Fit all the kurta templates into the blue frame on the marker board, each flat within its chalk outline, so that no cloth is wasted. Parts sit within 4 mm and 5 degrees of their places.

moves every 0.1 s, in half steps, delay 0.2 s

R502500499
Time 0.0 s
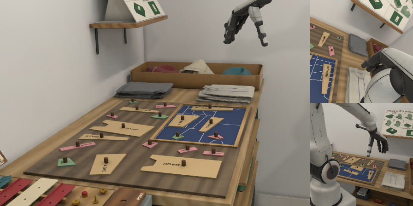C516 R588557662500600500425500566136t521485675i530648677m506649678r482650673l460647646e696459587

hold
Ri501500500m501500500r500485502l500497502
Ri503500500m502500500r501441491l502469509
Rm503500500r502416458l509424494
Ri503501500r503428424l511413455
Rr501466433l506444432
Rr501494464l502484451
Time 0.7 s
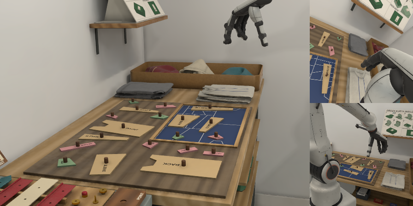C516 R588557662500600500425501566136t521485675i533648677m508649678r484574648l466590650e696459587

Rl501501480
Ri500499500r501501497l501501493
R499500496500498500500t500506502i500494501m500494500l501501495
R495500487500494500500t500511502i500489501m500488500
R487504472500488500500t500511501i500493499m500488500
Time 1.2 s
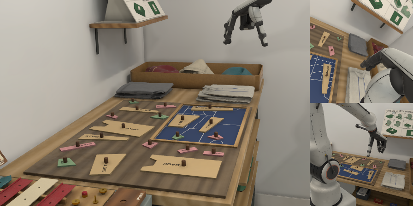C516 R588557661500600500425501566136t521484675i534645678m509649678r486557594l470555587e696459587

R476510455500480500500t500511500i500496498m500488500
R471512444501476502500t500509499i500494498m500488500
R470512442501476502500t500511500i500489500m500488500
R475508453501480502500t500512500i500488500m500488500
R483506467498486501500t500512500i500487500m500488500
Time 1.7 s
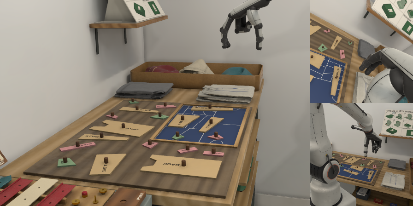C516 R582559651500600501415500553107t522502677i533631678m509629678r486557594l470555585e696459588

R492502484498492501500t500511500i500488500m500488500
Rt500510500i500488500m500488500
Rt500510500i500488500m500488500
Rt500510500i500488500m500488500
Rt500509500i500488500m500488500
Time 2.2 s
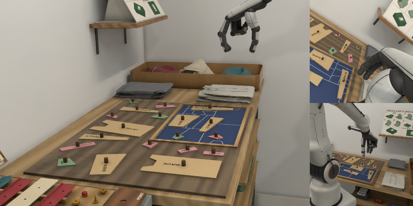C516 R579560645501600501411500545071t522519677i533612678m509611678r486557594l470555585e696459589

R502500499t500510500i500488500m500488500
Rt500510500i500488500m500488500
Rt500510500i500489500m500495500 B500503500
Rt500511500i500495500m500495500 B502511500
Rt500503500i500499500m500499500 B504524500
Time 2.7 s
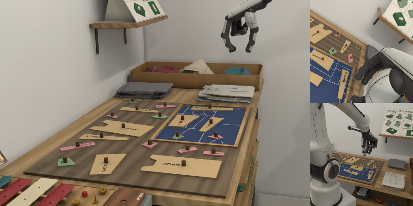C516 R579560645500600500411500545037t522534677i534592678m509592678r486557594l470555585e696459589

R498500499500500500500t500508498i500495499m500493498r500500499l500500498 B505537500
Rt500501500i500498500m500498500r500500501l500500499 B506547500
Rt500504500r500500501 B508555500
Rr500500501 B509560500
Rt500509498i499496499m500496499r500500499l501500499 B509562500
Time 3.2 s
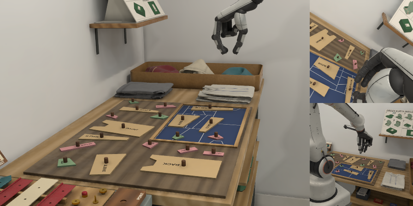C516 R566560633500600500411500545022t522543676i534586678m509586677r486557593l469555584e685459579

Rt500501500i500501500m501500500r500499500l501500500 B509560500
Ri500501500m500501500r500499500 B508554500
Rt500497501r500500501l500500501 B507547500
Rm500501500 B505536500
B503525500
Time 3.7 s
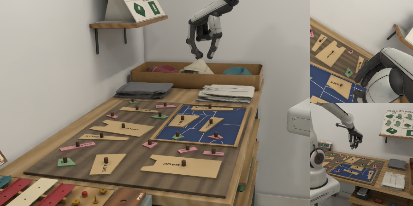C516 R541561612500600500411500545020t522546676i533587678m509587678r486557594l470555584e660459558

B501512500
hold
hold
hold
hold
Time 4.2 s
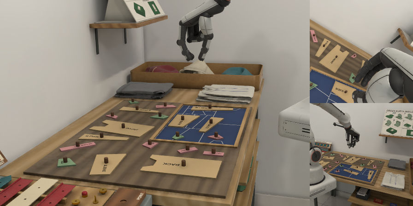C516 R534560607500600500411500545020t522546676i533587678m509587678r486557594l470555585e651459550

hold
hold
hold
R502504499
R502512499e500514500
R502526501e500528500
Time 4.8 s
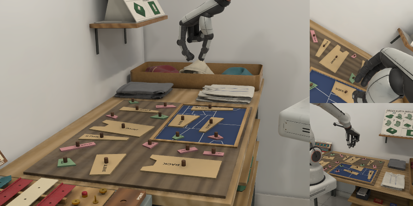C516 R534560607500600500411500545020t522546676i533587678m509587678r486557594l470555585e651459550

R502536501e500538500
R500544500e498540501
R500550500e497542503
R502548499e498540501
R502540501e500540500
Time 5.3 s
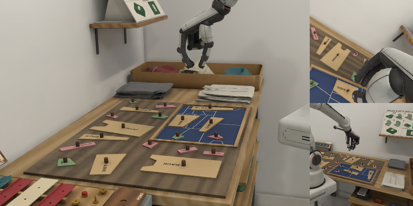C516 R534569607500600500411500545020t522546676i533587678m509587678r486557594l470555585e651466550

R502536501e502540499
R501534502e502540499
R500538500e500540500
R500540500e500540500
R502540499e502542499
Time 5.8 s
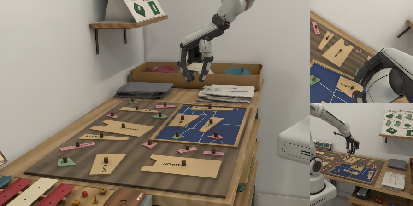C516 R534580607500600500411500545020t522546676i533587678m509587678r486557594l470555585e651477551

R502538499e502542499
R502538499e502542499
R502542501e500542500
R502542501e500542500
R500540500e500542500
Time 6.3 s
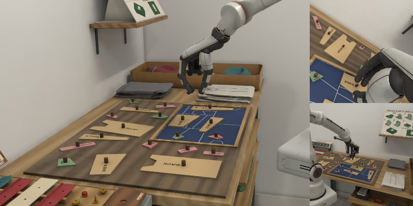C516 R534591607500600500411500545020t522546676i533587678m509587678r486557594l470555585e651488551

R500538500e500542500
R502540499e500542500
R502538501e502542499
R502528501e505542497
R500514500e503528497
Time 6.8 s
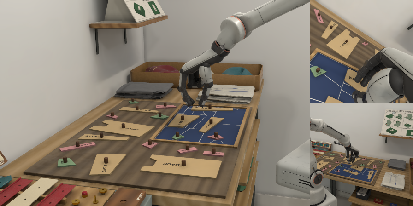C516 R534603607500600500411500545020t522546676i533587678m509587678r486557594l470555585e651500551

hold
hold
R502502501
R502502501
hold
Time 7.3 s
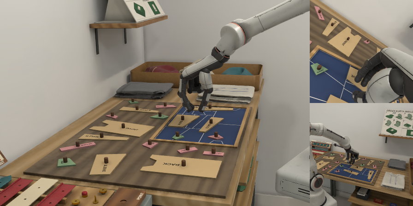C516 R534607607500600500411500545020t522546676i533587678m509587678r486557594l470555585e651506550

R499500496500498500500
R492500484500494500500
R479502466500486500500
R462506440500476500500
R449512416500466500500
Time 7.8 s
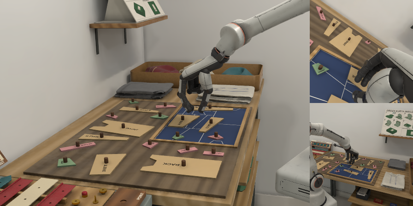C516 R533607605500600500410500544020t522546676i533587678m509587678r486557594l470555585e651506550

R442516406498462501500
R447520415498466501500
R463516439497474503500
R478510462497484503500
R492504484
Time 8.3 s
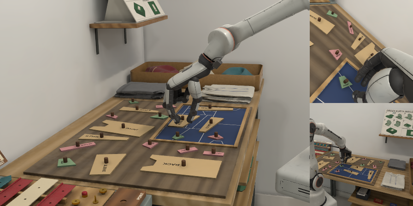C516 R521611585502600501401501516020t522546676i533587678m509587678r486557594l470555585e644505555

hold
R502498499
hold
R502502499
R500508500
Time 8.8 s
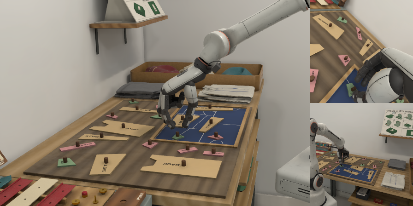C516 R518612580500600500400500509020t522546676i533587678m509587678r486557594l470555585e642505556

R498516501
R498522501
R500524500
R502520499
R502512499
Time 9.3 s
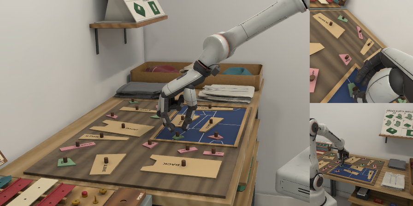C516 R517615580500600500400500510020t522546676i533587678m509587678r486557594l470555585e640505556

hold
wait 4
R502498501
hold
R502498501
hold
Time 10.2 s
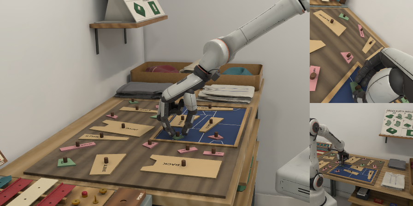C516 R517618579500600500400500510020t522546676i533587678m509587678r486557594l470555585e638505556

hold
Rt500504500i500496500m500496500
Rt500505500i500495500m500495500
Ri500495500m500495500
Rt500504500i500495500m500495500
Rt500504500i500495500m500495500
Ri500495500m500495500
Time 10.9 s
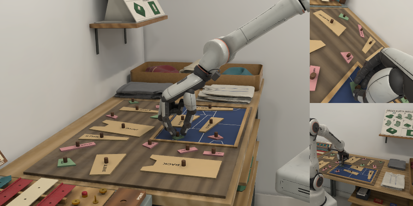C516 R517618579500600500400500510011t522550676i533582678m509582678r486557594l470555585e638505556

Rt499504500i500495500m500495500
Rt499500500m500498500
Rt500502499i500499499r500500498l501500499
Rm500500499r500500496l501501497
R502494501
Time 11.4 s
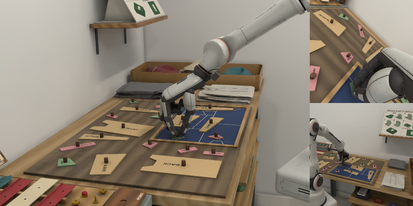C516 R517618579500600500400500510003t521553677i534576679m509577678r486557594l470555585e638505556

R502478501r500501497l500501497
R501460504
R494452516500506500500
R485456537500512500500
R470470568500522500500
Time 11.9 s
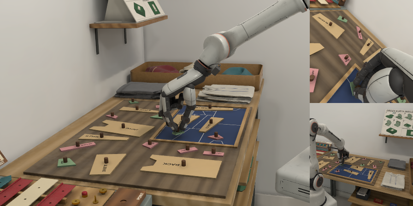C516 R517613580500600500401500510003t522553676i534577678m509578678r486558590l470557581e640505556

R458484594500530500500
R453498603500534500500r500500499
R451506606500536500500
R453510605502536501500
R458512594502532501500
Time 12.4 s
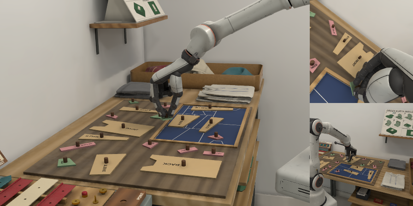C516 R507608601501600499406501534003t522553676i534577678m509578678r486558590l470557581e631506559

R472510567502522501500
R483508539504514501500
R494502518
hold
hold
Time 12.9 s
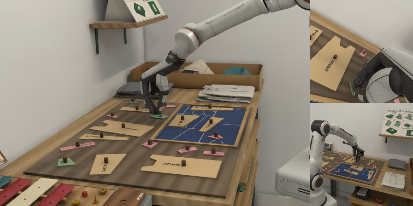C516 R498611620501600499416501553003t522553676i534577678m509578678r486558589l470557580e617509567

R502500499501500502500
R502500499
hold
hold
R502506499498500501500
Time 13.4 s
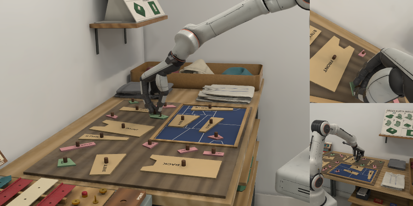C516 R498611620500600500416500554003t522553676i534577678m509578678r486558589l470557580e617509567

R502516501496500499500
R504522501
R504520501498502499500
R502516499
R502512499
R502508499
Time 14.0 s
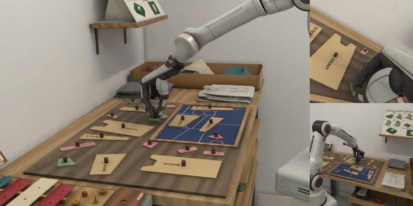C516 R498615620501600497416502554003t522553676i534577678m509578678r486558589l470557580e615510568

R502506499
R502506499
R502506499
hold
hold
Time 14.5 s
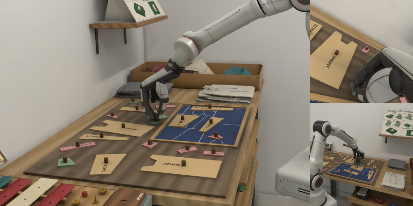C516 R498618620501600497416502554003t522553676i534577678m509578678r486558589l470557580e614510568

hold
Rt501501500
Rt500499500
Ri500501500m500501500
Rt500498500i500502500m500502500
Rt500498500i500503500m500503500
Rt500497500i500504500m500504500
Rt500494500i500508500m500508500r500500502l500500502
Rt500495500r500500503
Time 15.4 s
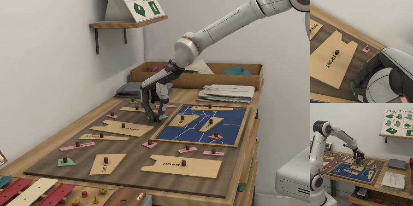C516 R498619620501600497416502554007t522551676i534579678m509579678r486558589l470557580e614510569

Rl500500502
Rr500500502l500500502
Rr500500502l501499502
R502494501
R502490501
R502484499
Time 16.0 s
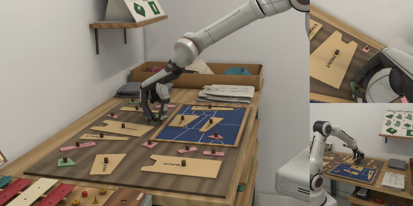C516 R498619620501600497416502554020t522546676i534587678m509587678r486557593l469556584e614510569

R504476499
R502468499
R530466503501494502500
R577470509502486501500
R613482514504480501500
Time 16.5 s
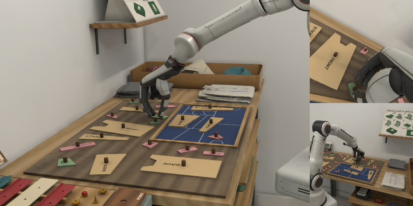C516 R498614620501600497416502554020t522546676i534587678m509587678r486557594l470556584e616510568

R619502514502478501500
R596514512502482499500
R551510505
R515504502499498498500
hold
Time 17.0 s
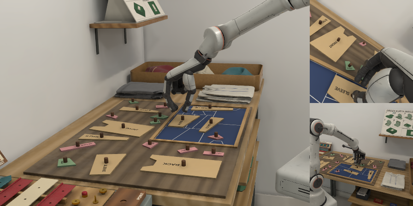C516 R522612623499600500408499540020t522546676i534587678m509587678r486557594l470556584e634506561

hold
R500506500
R500514500
R502524499
R502526499
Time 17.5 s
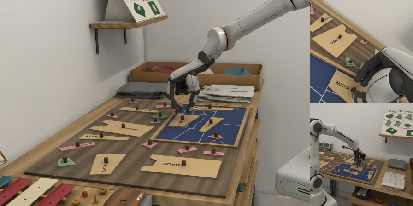C516 R524613623500600500408500539020t522546676i534587678m509587678r486557594l470556584e634506561

R502522499
R502514499
hold
R502500499
hold
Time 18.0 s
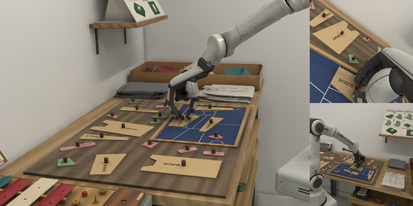C516 R524619623500600500408500539020t522546676i534587678m509587678r486557594l470556584e632506563

hold
Rt500502500i500498500m500497500
Rt500504500i500496500m500495500
hold
Rt500504500i500496500m500495500
Rt499503500i500496500m500495500
Rt499503500i500496500m500495500
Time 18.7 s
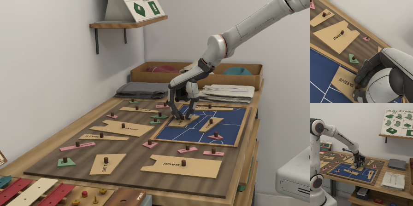C516 R524619623500600500408500539013t522549676i534584678m509583678r486557594l470556584e632506563

Rt500504500i500495500m500495500
Rt500504500i500495500m500495500
Rt500501500i500495500m500496500
Rt500501499i499499499m500499499
R502496501t500504499m500499499r500500497l500500498
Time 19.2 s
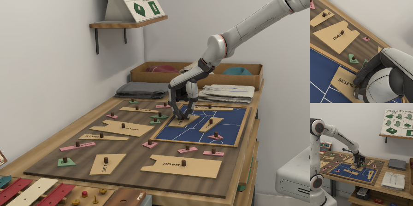C516 R524619623500600500408500539003t521553677i534578678m509576678r486557594l470556584e632506563

R502482501r500500496l500500496
R499462498r500500496
R495452483t500503499r500501496l501501497
R488454464
R474470432
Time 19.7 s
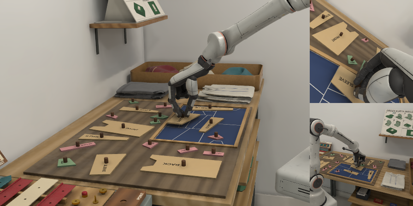C516 R524615623500600500408500540002t521554677i534578678m509576678r486557590l470556581e633506561

R464488402
R458504387
R459510391
R470512419
R483508451t500502499r499500499l500500499
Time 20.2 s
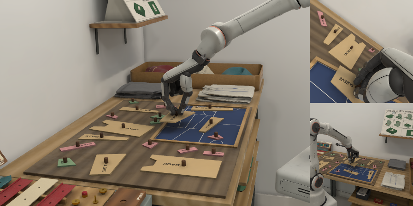C516 R516609603500600501408500540002t521554676i534578678m509576678r486558588l470557579e637505557

R494504479496500501500
hold
hold
hold
R502504501502496501500
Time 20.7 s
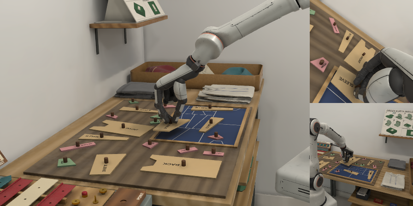C516 R512611591500600500408500539002t521553676i534578678m509576678r486558587l470557579e636505557

R505512503505492503500
R505520503
R504524501502496501500
R502522501
R501514502
